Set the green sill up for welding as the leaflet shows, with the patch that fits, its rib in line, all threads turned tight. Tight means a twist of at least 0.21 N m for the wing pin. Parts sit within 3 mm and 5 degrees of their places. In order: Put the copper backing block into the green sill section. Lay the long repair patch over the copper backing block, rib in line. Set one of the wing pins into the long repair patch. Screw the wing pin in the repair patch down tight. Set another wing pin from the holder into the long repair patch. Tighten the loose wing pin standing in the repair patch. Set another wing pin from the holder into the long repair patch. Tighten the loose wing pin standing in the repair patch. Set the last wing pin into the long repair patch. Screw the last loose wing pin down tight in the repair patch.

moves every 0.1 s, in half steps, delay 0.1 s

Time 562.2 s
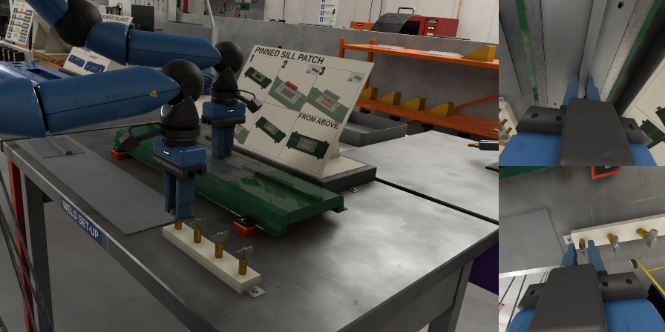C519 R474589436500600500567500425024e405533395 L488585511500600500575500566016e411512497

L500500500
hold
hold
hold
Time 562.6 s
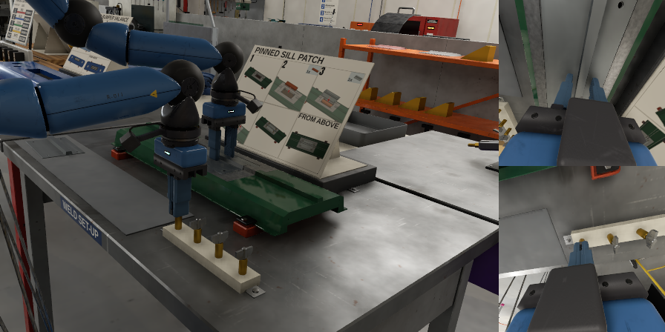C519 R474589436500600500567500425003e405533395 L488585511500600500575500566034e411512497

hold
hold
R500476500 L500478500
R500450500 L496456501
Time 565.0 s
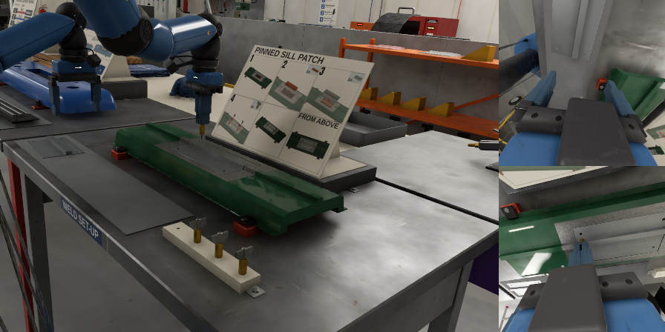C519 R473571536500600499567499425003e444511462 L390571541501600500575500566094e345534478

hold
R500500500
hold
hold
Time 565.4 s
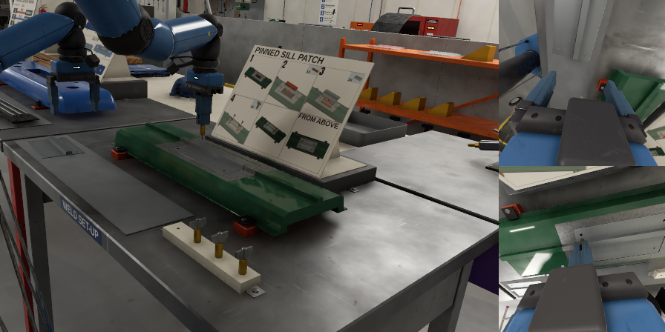C519 R474571536500600500567500425003e444511462 L390571540500600500575500566094e345534478

R500500500
hold
hold
R502506500
R501514502
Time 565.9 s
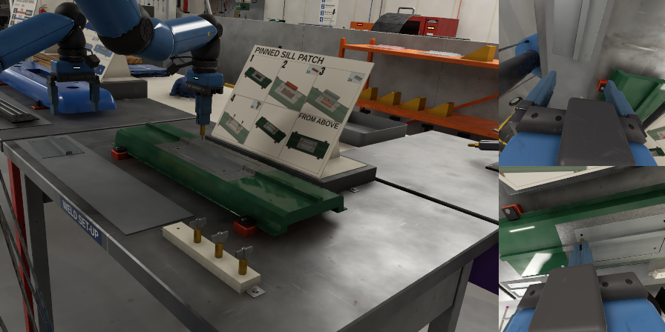C519 R474572536500600500567500425003e444511462 L390571541500600500575500566094e345534478

R500518502
R500518502
R500518500
R500516498
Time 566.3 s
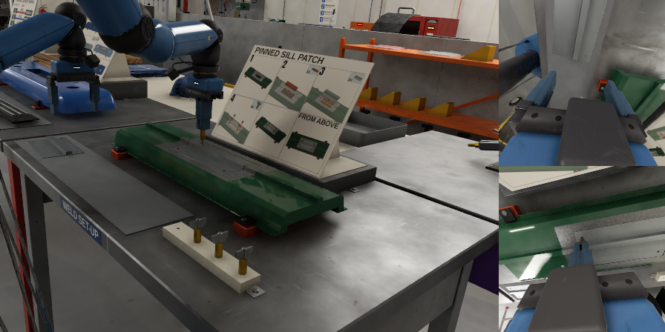C519 R474576537500600500567500425003e444510463 L390571541500600500575500566094e345534478

R500510498
R500502500500508500500
R500502502500546500500
R500502500500588500500
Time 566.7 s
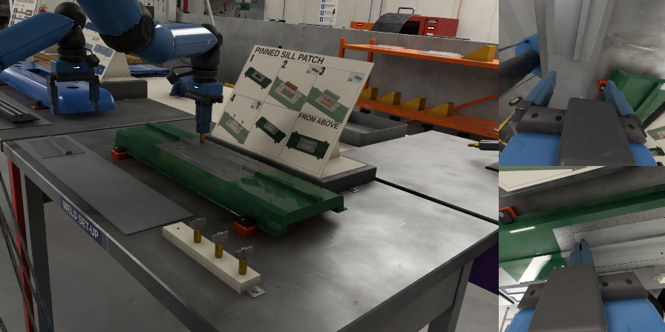C519 R474577537500600500561500421003e444510463 L390571540500600500575500566094e345534478

R500502500500608500500
R500502500500610500500
R500502500500612500500
R500502502500612500500
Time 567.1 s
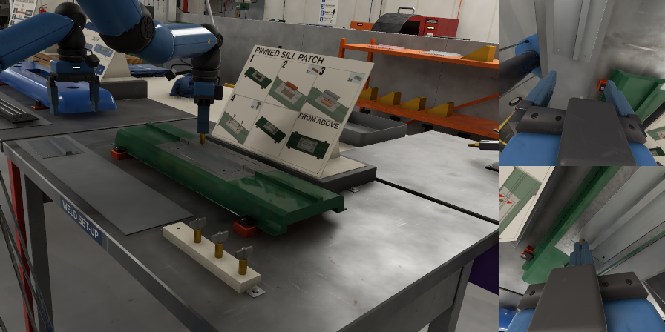C519 R474577536500600500497500400003e444510463 L390571540500600500575500566094e345534478

R500502502500612500500
R500502502500612500500
R500502502500612500500
R500502502500604500500
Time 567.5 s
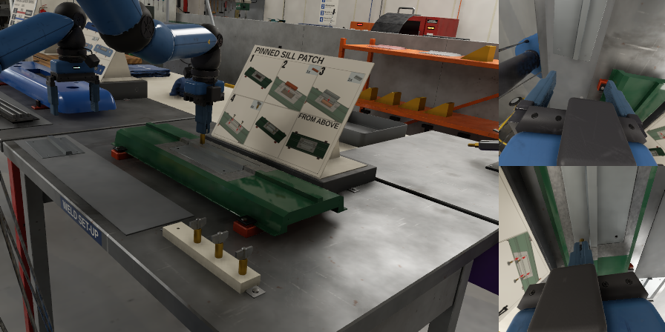C519 R474577536500600500423500436003e444510463 L390571540500600500575500566094e345534478

R500502502500564500500
R500502502500522500500
hold
hold
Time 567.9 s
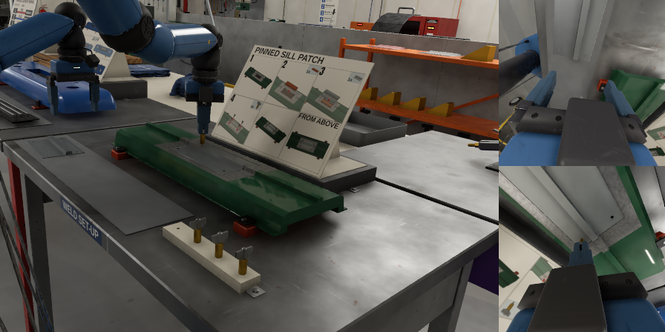C519 R474577536500600500402500480003e444510463 L390571540500600500575500566094e345534478

R501502502500500500525
hold
hold
hold
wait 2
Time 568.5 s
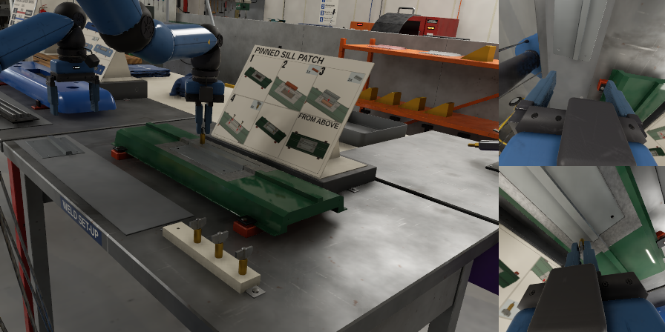C519 R474578537500600500402500480026e444510463 L390571541500600500575500566094e345534478

R498498500
R497496497
R496494493
R497496477500490500500
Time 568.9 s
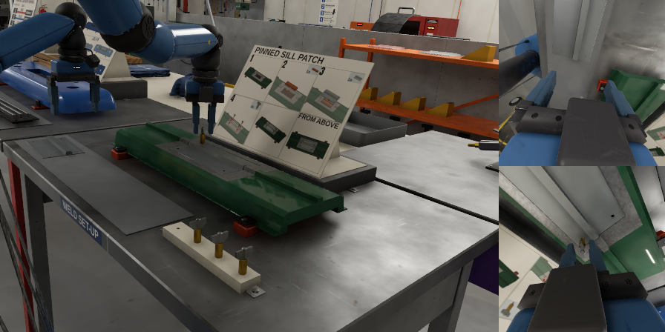C519 R474577537500600500402500480028e444510463 L390571541500600500575500566094e345534478

R497500460500478500500
R491502461500474500500
R482500471500474500500
R474500490500474500500
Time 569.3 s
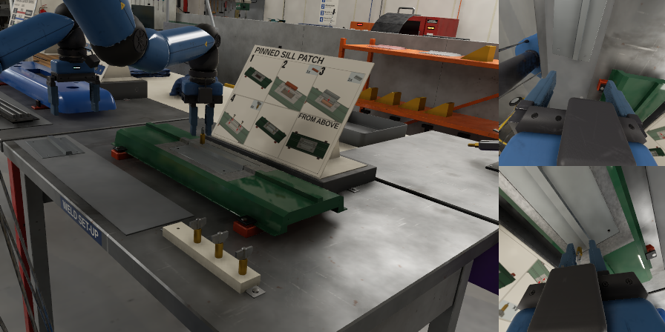C519 R472577530500600500406500465028e441517455 L390571541500600500575500566094e345534478

R468500507500474500500
R467500525500474500500
R473500537500474500500
R484498541500474502500
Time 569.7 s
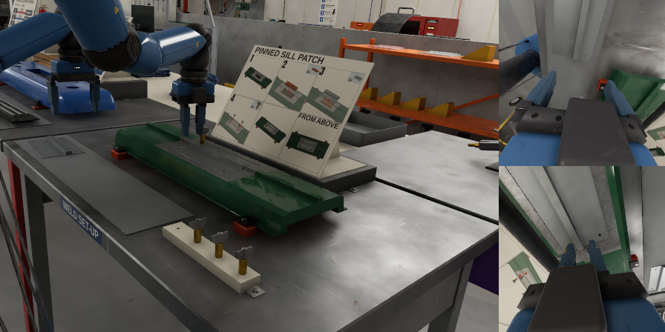C519 R466577532500600500415500447028e439516457 L390571540500600500575500566094e345534478

R498498536500474502500
R514500526500474500500
R528500511500474500500
R542498497502474500500
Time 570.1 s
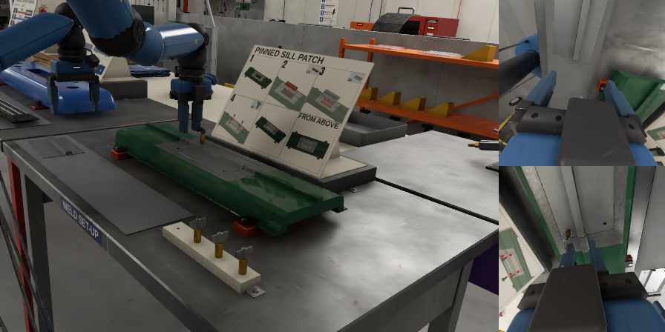C519 R466577538500600499427499432027e442510464 L390571541500600500575500566094e345534478

R547498484502474500500
R544500469500474498500
R536502459500474498500
R520500459500474500500
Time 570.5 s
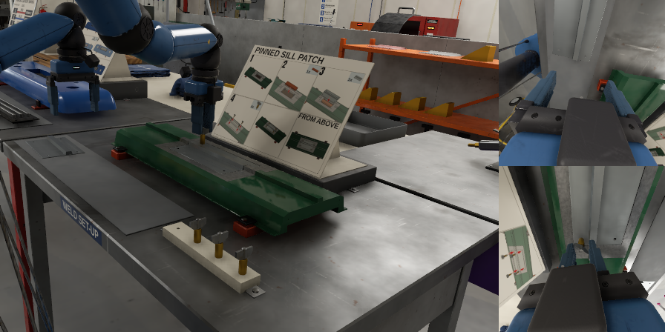C519 R475577534500600500442500418028e445513459 L390571541500600500575500566094e345534478

R504500464500474500500
R486500474500474500500
R468500486498474500500
R459500499498474500500
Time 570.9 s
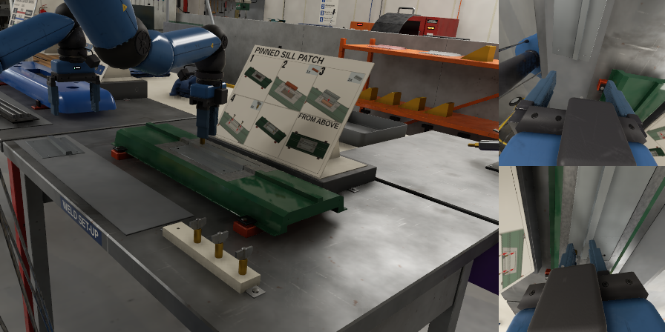C519 R476577528500600501457500409028e444517455 L390571541500600500575500566094e345534478

R456502510500474500500
R462500520500474500500
R477498528500474500500
R495498530500474500500
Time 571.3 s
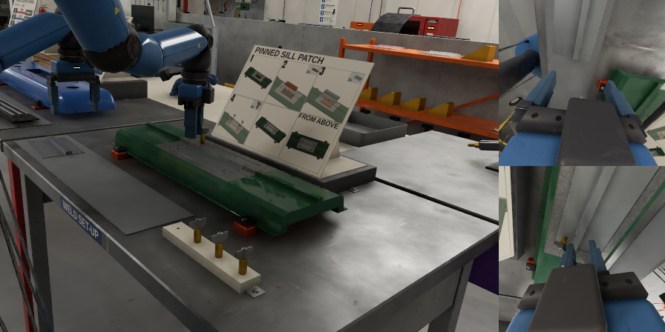C519 R468578529500600500476500403028e440518455 L390571540500600500575500566094e345534478

R514500528500474500500
R531500524502474500500
R545500517502474500500
R554500505500474500500
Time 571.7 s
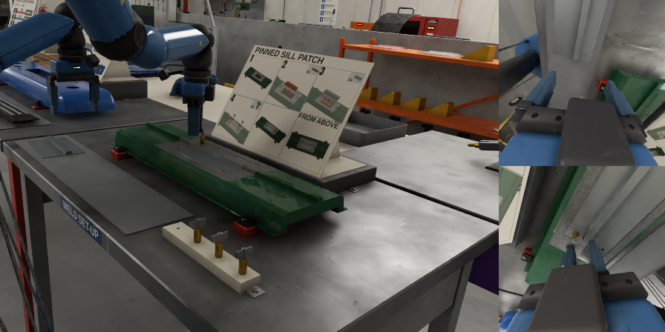C519 R470578535500600500496500400027e442513461 L390571540500600500575500566094e345534478

R555498494500474500500
R539500482500474500500
R524500475500474498500
R505500470500474498500
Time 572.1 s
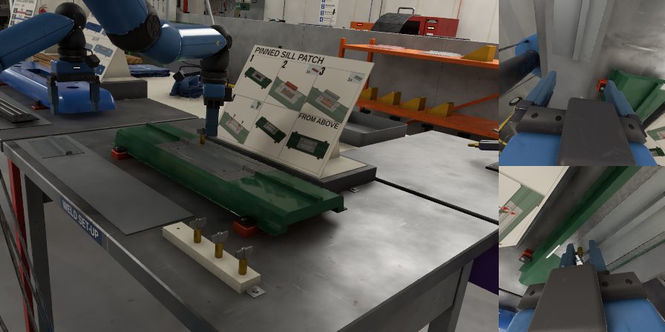C519 R481578534499600500519500402028e447511461 L390571541500600500575500566094e345534478

R485500468500474500500
R470500472500474500500
R459500480500474500500
R459502492498474500500
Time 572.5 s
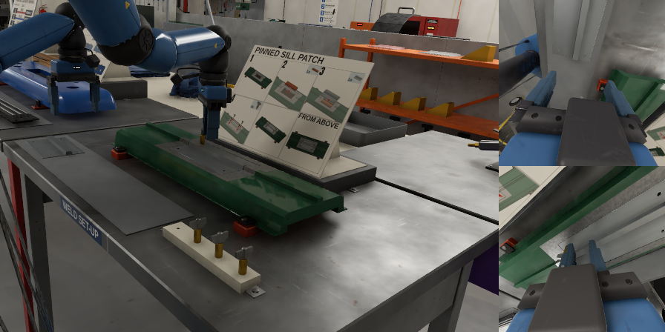C519 R477578528500600501538500407028e443517454 L390571541500600500575500566094e345534478

R464500506498474500500
R477500519500474500500
R493500529500474502500
R513500534500474502500
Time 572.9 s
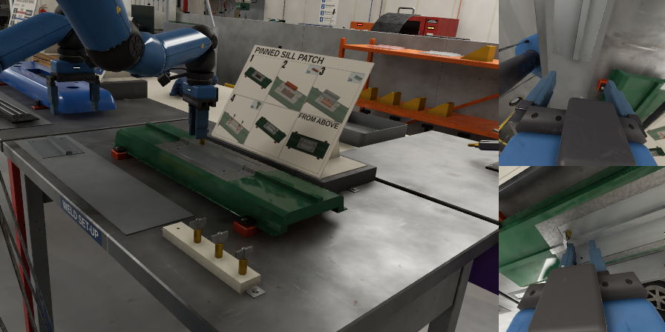C519 R471578530501600500555500417027e442516457 L390571540500600500575500566094e345534478

R527498535502470500500
R518498529502446500500
R505498522502428500472
R498500510500450498500
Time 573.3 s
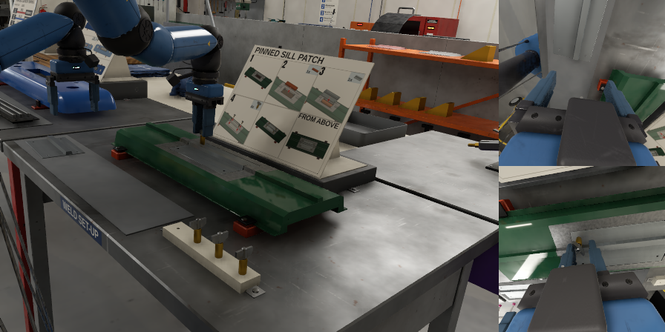C519 R474578535500600500575500434028e444511462 L390571540500600500575500566094e345534478

R500500502500482498500
hold
R499498498
hold
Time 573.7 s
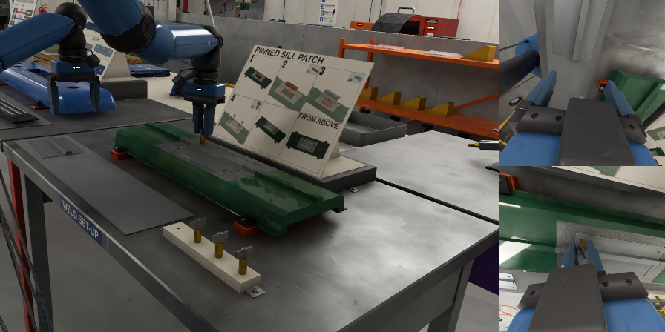C519 R474578537500600500588500453007e444510463 L390571541500600500575500566094e345534478

hold
hold
R500500500500508500500
R500500500500544500500
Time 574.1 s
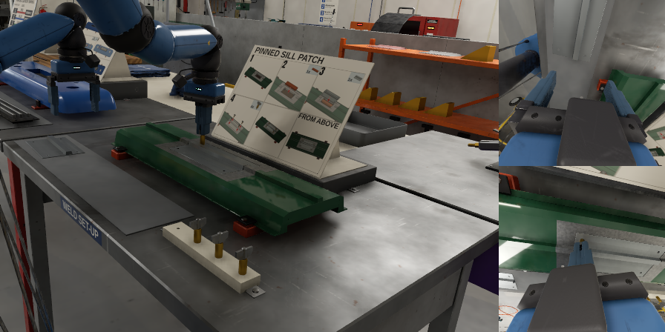C519 R474578537500600500588500452003e444510463 L390571541500600500575500566094e345534478

R500500500500582500500
R500500500500598500500
R500500500500596500500
R498500500500580500500
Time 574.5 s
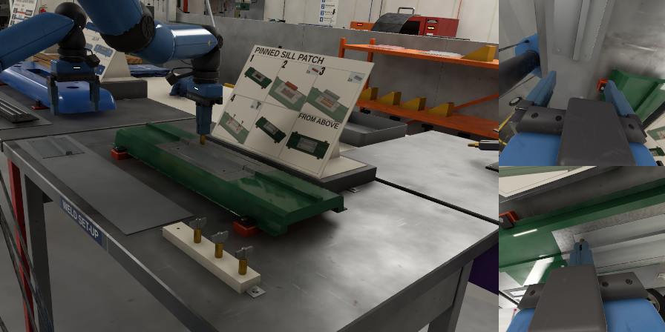C519 R474578537500600500546500411003e444510463 L390571540500600500575500566094e345534478

R498500500500560500500
R498500500500534500500
R498500500500514500500
hold
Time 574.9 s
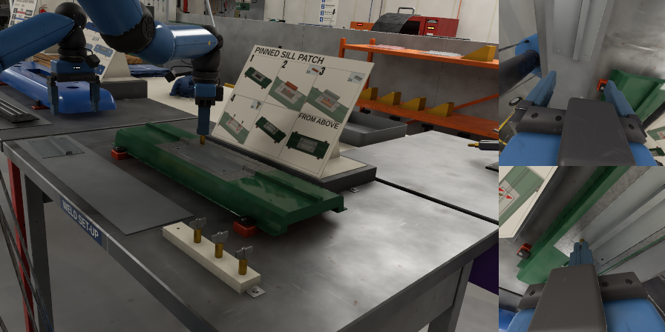C519 R474578537500600500513500401003e444510463 L390571540500600500575500566094e345534478

hold
R498500501500502500521
hold
hold
hold
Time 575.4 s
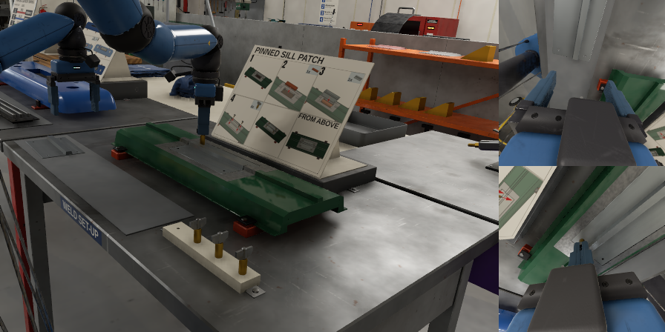C519 R474578537500600500512500401013e444510463 L390571540500600500575500566094e345534478

R500498500
hold
R502496499
R500478498
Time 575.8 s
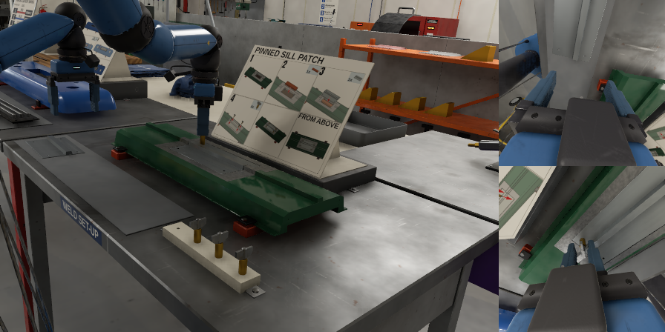C519 R474578537500600500511500401024e444510463 L390571541500600500575500566094e345534478

R499458494
R502452464500494500500
R507460428500488500500
R510480397500484500500
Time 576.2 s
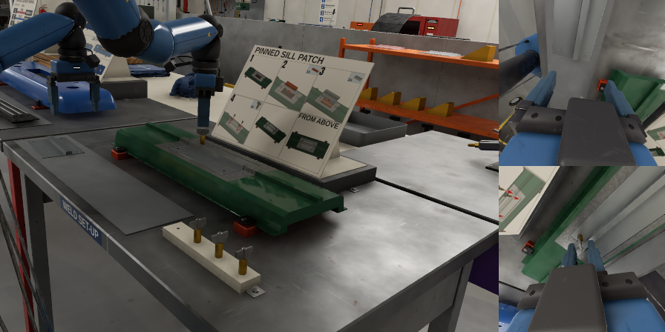C519 R474570532500600500514500401024e443517455 L390571541500600500575500566094e345534478

R510496379500482500500
R512504371498480501500 L500498498
R512506371498480501500
R511506373498480500500
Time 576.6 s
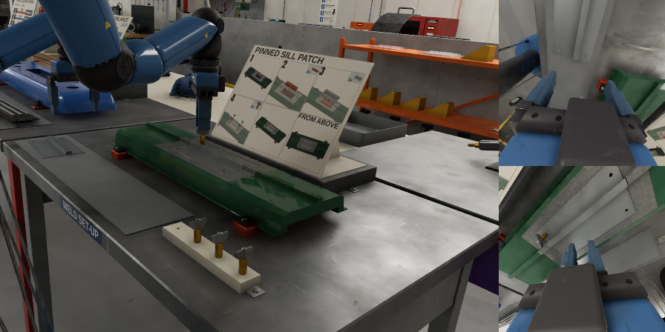C519 R476568509500600501526501403024e440526440 L390571540500600500575500566094e345534478

R509506373498480500500
R509506373498480500500
R511506373498480500500
R512506371498480501500
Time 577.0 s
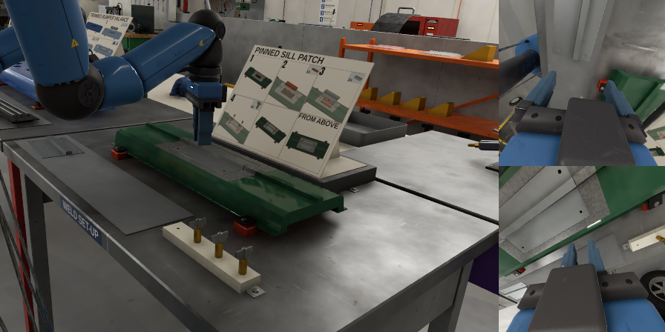C519 R479569482500600501540501408024e432533420 L390571541500600500575500566094e345534478

R512506371498480501500
R511506373498480500500
R511506375498480500500
R511506373498480500500
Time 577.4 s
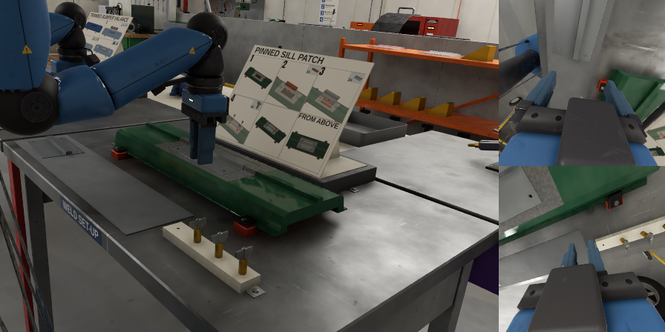C519 R481570454500600501553501415024e422535405 L390571540500600500575500566094e345534478

R510510377499480498500
R508530403498484500500
R506550432498488500500
R504554464
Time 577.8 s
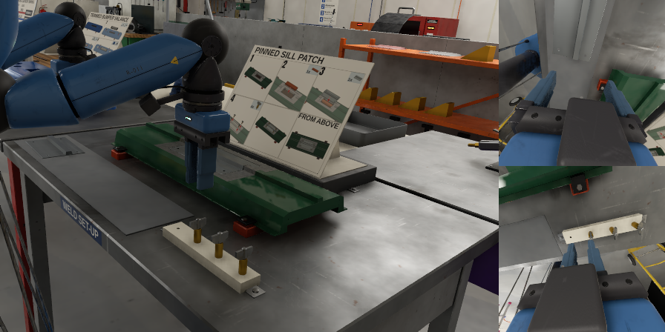C519 R483573429500600501564501423024e411534401 L390571540500600500575500566094e345534478

R501546488
R501526496
R500508498498500500500
hold
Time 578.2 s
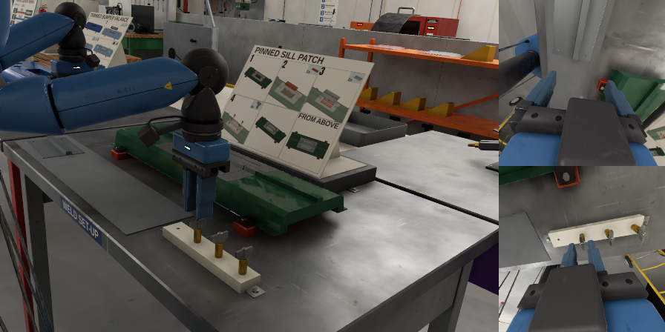C519 R484582425500600500566500425024e408534401 L390571541500600500575500566094e345534478

hold
hold
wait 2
R500514500
R498526500
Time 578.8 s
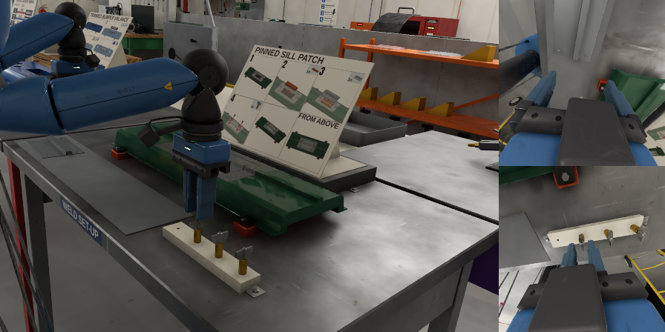C519 R484583425500600500566500425024e408534401 L390571540500600500575500566094e345534478

R498528500
R500522500500500500476
R500512500
R500504500
